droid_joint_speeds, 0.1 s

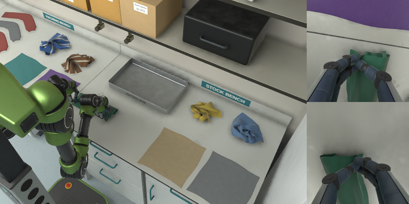R joints -25 -9 121 -17 -73 -156, 445 -89 36, 5 0 -100, -100 0 -5, 0, tips 0 -4 145, 12 1 145, -12 3 147. L joints -16 -12 124 -14 -72 -160, 444 144 36, 5 0 -100, 100 7 5, 0, tips 0 2 145, 12 -5 147, -12 -2 147. Torso joints 696. Base. Camera -282 -909 1437, 53 35 -77, 54 -84 -1

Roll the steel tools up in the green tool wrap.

[0.04, 0.03, -0.12, 0.02, 0.10, -0.01, 1.00, 0.000, 0.000, 0.000, 0.000, 0.000, 0.000, 0.000, 0.000, 0.000, 0.02, 0.00, -0.10, 0.00, 0.10, 0.01, 1.00, 0.000, 0.000, 0.000, 0.000, 0.000, 0.000, 0.000, 0.000, 0.000, 0.000, 0.000, 0.000, 0.00]
